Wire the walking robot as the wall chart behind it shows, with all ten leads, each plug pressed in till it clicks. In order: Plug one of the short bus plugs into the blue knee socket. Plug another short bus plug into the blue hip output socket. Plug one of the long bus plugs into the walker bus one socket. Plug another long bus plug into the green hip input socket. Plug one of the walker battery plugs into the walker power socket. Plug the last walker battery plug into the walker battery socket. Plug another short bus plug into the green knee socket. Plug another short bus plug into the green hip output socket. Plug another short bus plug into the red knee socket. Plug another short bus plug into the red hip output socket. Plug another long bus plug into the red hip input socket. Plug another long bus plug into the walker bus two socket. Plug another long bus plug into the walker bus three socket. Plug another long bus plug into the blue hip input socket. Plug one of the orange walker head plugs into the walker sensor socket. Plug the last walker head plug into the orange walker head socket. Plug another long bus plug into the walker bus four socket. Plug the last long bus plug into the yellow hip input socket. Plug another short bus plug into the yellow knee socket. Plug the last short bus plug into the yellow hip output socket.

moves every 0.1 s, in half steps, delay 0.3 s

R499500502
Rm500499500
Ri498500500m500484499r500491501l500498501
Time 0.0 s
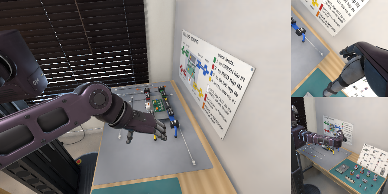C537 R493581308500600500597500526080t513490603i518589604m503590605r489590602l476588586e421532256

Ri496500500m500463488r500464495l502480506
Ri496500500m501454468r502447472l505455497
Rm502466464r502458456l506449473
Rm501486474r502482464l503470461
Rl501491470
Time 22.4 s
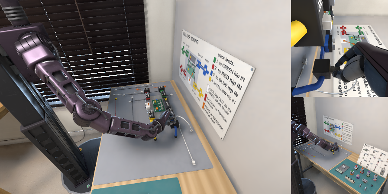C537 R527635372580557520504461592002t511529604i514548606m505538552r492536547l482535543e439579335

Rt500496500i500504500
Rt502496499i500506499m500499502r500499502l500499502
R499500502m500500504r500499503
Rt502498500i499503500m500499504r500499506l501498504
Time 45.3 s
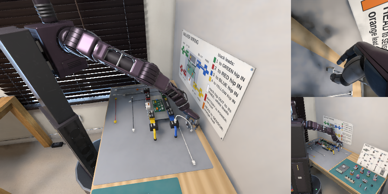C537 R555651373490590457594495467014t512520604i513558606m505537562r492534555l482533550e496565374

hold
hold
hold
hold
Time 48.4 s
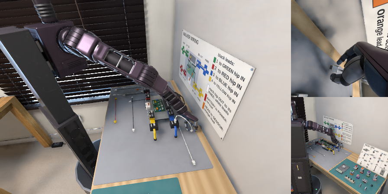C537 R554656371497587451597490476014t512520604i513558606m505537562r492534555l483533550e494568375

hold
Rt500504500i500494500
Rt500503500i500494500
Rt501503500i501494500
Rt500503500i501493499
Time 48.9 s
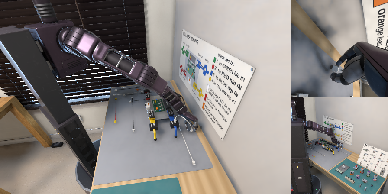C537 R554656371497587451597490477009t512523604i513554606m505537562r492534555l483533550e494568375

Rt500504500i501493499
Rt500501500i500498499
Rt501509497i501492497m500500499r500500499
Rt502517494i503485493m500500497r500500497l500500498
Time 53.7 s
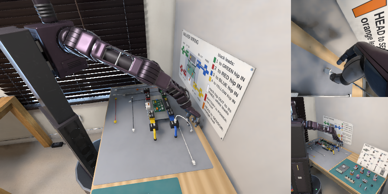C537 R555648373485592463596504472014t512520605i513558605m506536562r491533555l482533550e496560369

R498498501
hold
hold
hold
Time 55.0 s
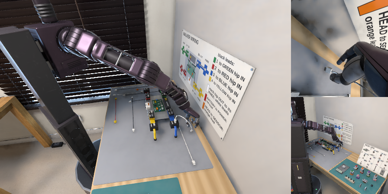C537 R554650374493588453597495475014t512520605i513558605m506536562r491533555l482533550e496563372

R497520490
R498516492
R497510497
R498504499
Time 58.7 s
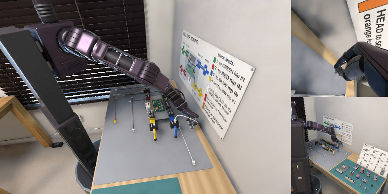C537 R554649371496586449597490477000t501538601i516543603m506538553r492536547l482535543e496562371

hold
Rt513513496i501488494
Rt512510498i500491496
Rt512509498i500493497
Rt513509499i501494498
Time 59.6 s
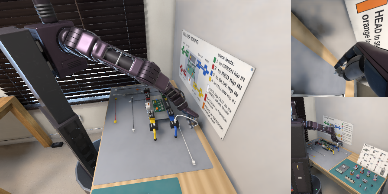C537 R554649371496586449597491477000t500536602i514544604m506538553r492536547l482535543e496562371

Rt511509498i501494497
Rt510509498
hold
Rt508509498
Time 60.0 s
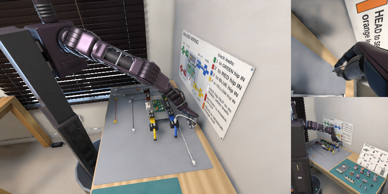C537 R554649371496586449597491477000t503534603i514546605m506538553r492536547l482535543e496562371

Ri500492498
R497500497500502500500
R497502488500506500500t507509498
R494506479500512500500
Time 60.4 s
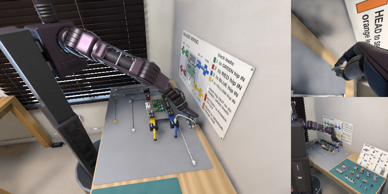C537 R554649371496586449597491477000t504534603i515546605m506538553r492536547l482535543e496562371

R494510471500516500500
R493512467500518500500
R492514469500516500500
R491516473500514500500t506509498
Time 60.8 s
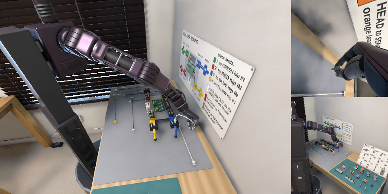C537 R553650368493586450595491471000t504533604i514546605m506538553r492536547l482535543e496563371

R490520478500512500500
R489518482499510498500
R491514488499506498500t509511497
R494508491500504500500
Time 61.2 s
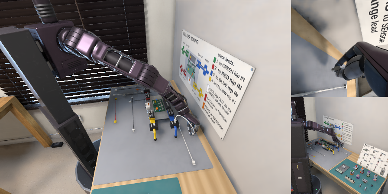C537 R551654361487586451591491460000t504533604i514546605m506538553r492536547l482535543e494567372

hold
Rt509509498i501493497m500500501
Rt508501500i500500499m500500502r500499501l500500502
Rt507492501i499507500m500499505r500499505l500499504
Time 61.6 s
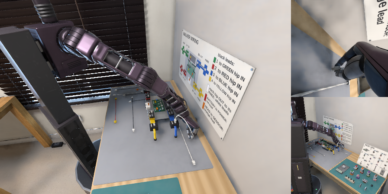C537 R550656359485586452590491457000t505533604i514547605m506538553r492536547l482535543e493569373

Rt506490500i499508500m500499508r500498508l501498504
Rt504490500i499508500r500499506l500499503
Rt501495500i500504500m500500504r500500504
Rl500500501
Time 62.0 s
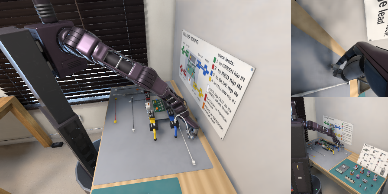C537 R550656359485586452590491457005t512527605i513553605m506537558r492534552l482534546e493569373

Rl501499502
R499494502
R500486506l500500501
R501476510l500500501
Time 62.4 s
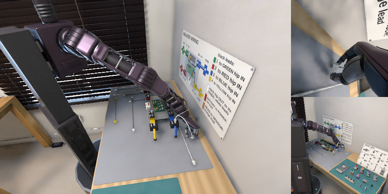C537 R550656359485586452590491457012t513522605i513557605m506537562r492534556l482534548e493569373

R502468514
R502468514
R504470514
R501480510
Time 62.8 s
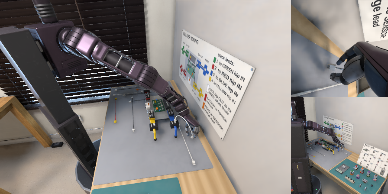C537 R551652361486586452590491457012t513522605i513557605m506537562r492534556l482533550e495566371

hold
hold
R498498501
hold
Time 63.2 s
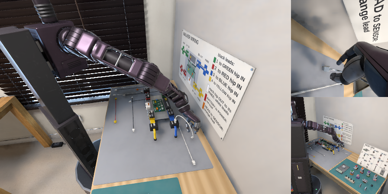C537 R551648363486586451590491457012t513522605i513557605m506537562r492534556l482533550e496563370

hold
R498498499 B500500501
R498498494 B500500503
R497498488500502500500 B499500505
R494498485500504500500 B498499508
R493498481500504500500 B498499510
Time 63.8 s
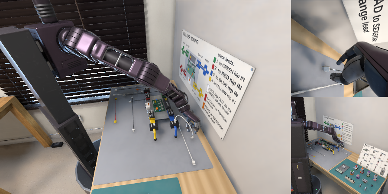C537 R552648363486586451590491457012t513522605i513557605m506537562r492534556l482533550e496563370

R494498477500504500500 B498499512
R493500473500506500500 B498500513
R490498470500508500500 B498499515
R489498466498508501500 B498499517
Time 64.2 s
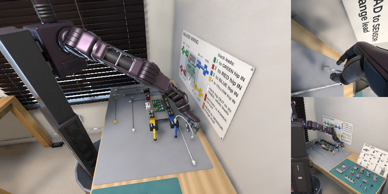C537 R552648363486586452590491457012t513522605i513557605m506537562r492534556l482533550e496562370

R490498463498508501500 B497499519
R491498459500508500500 B496499520
R489496458499508498500e501490487 B496499522
R486498456499508498500 B497499523
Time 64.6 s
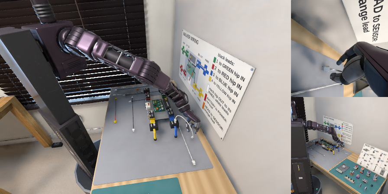C537 R551648363485586451590491457012t513522605i513557605m506537562r492534556l482533550e496562371

R488498456500510500500 B497499524
R488498454500510500500 B496498524
R487500452500510500500 B496498525
R486498448500510500500 B496499525
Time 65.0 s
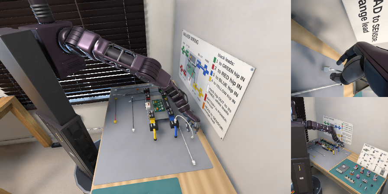C537 R551648363486586451590490457012t513522605i513557605m506537562r492534556l482533550e498560374

R487498450500510500500 B496499525
R485496452500510500500 B496499525
R487498452500510500500 B496498525
R487500452500510500500 B496498524
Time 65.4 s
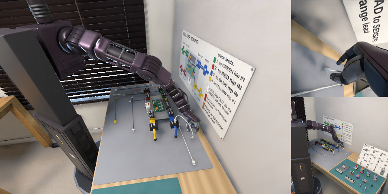C537 R552649363486586451590491457012t513522605i513557605m506537562r492534556l482533550e498559376

R490498453500510500500 B496499523
R488496456500510500500 B496499523
R487496458498508501500 B497499522
R488498462498508501500 B497499521
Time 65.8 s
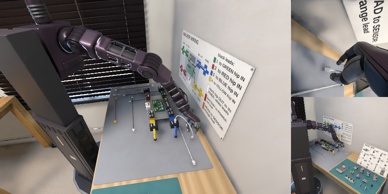C537 R552649363486586451590491457012t513522605i513557605m506537562r492534556l482533550e499557379

R492498463500508500500 B497499519
R491498467500508500500 B497499518
R492498469500506500500 B498499516
R491498473500506500500 B498499514
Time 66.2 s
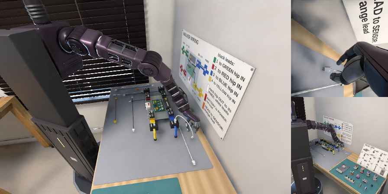C537 R552648364486586451590491457012t513522605i513557605m506537562r492534556l482533550e500556383

R494498477 B498499512
R493498481500504500500 B498499510
R494498485500504500500 B498500508
R495498489 B499500506
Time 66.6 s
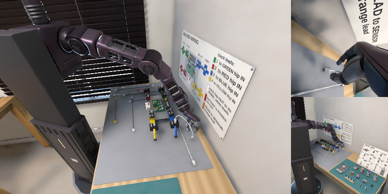C537 R552648364486586451590491457012t513522605i513557605m506537562r492534556l482533550e500556384

B500500504
R498498499
hold
hold
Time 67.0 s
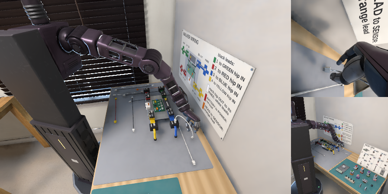C537 R552648364486586451590491458012t513522605i513557605m506537562r492534556l482533550e500555385

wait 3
R498496501e503500497
Re506498492
Re508498490
Re506500490
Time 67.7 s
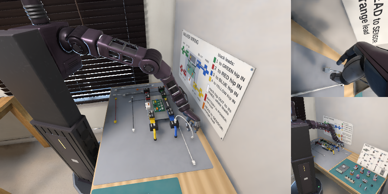C537 R552648364486586451590491458012t513522605i513557605m506537562r492534556l482533550e500555386

Re505500488
Re505502488
Re505502486
Re503502487
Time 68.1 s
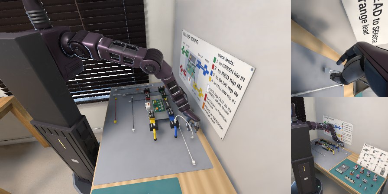C537 R552648364486586451590491458012t513522605i513557605m506537562r492534556l482533550e501554384

Re503504487
Re501504487
Re499506488
Re499506488
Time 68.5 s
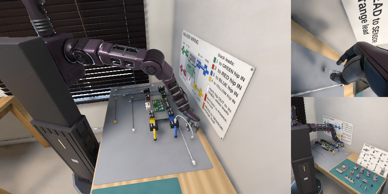C537 R552648364486586451590491458012t513522605i513557605m506537562r492534556l482533550e502554381

Re499508488
Re497510488
Re497510488
Re495510491
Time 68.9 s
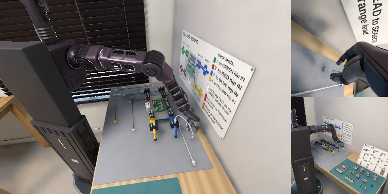C537 R552648364486586451590491458012t513522605i513557605m506537562r492534556l482533550e502555378

R499500502e495512489
Re496512493
hold
Re497504497
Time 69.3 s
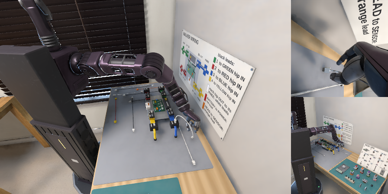C537 R552648364486586451590491458012t513522605i513557605m506537562r492534556l482533550e501557375

R498500501
hold
hold
hold
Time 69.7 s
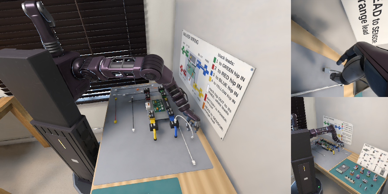C537 R552648364486586451590491458012t513522605i513557605m506537562r492534556l482533550e501557374

hold
R501498498507504502500t500502500i500499500
R503498495512508507500t500501500
R506500490520512513500
R507500488525516516500
